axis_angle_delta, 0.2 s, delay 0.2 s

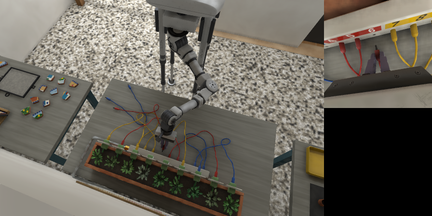R 867 120 29, 42 2 -91, 1 -100 -2, 12. Base. Camera 1179 252 1169, -42 -18 -89, -33 94 -3

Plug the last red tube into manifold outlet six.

position: 0.0 0.0 0.1; gripper: 0.0
base: 0.0 0.0 0.0
